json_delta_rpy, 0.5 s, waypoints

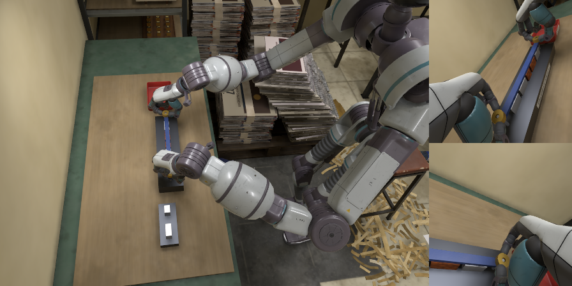R 760 -139 83, 0 -1 -100, 91 -41 1, 9, tips 25 36 132, 27 78 135, 9 54 87. L 768 151 83, -1 -1 -100, -75 66 0, 11, tips 24 -36 132, 26 -81 133, 9 -54 91. Camera 774 794 1126, -14 -59 -80, -99 16 6

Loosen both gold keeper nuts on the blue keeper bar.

{"right": {"position": {"x": 3.0, "y": 1.2, "z": 0.2}, "rotation": {"roll": 0.5, "pitch": -0.1, "yaw": 57.9}, "grip": 0.00, "thumb": {"thumb_x": 1.7, "thumb_y": 14.5, "thumb_z": -6.1}, "index": {"index_x": 2.3, "index_y": -15.2, "index_z": -7.4}, "middle": {"middle_x": 0.0, "middle_y": -0.1, "middle_z": -7.1}}, "left": {"position": {"x": -1.4, "y": 0.3, "z": 2.0}, "rotation": {"roll": 0.8, "pitch": -0.6, "yaw": 57.2}, "grip": 0.00, "thumb": {"thumb_x": 1.8, "thumb_y": -16.2, "thumb_z": -5.7}, "index": {"index_x": 2.2, "index_y": 13.2, "index_z": -4.3}, "middle": {"middle_x": 0.0, "middle_y": 0.2, "middle_z": -7.8}}}
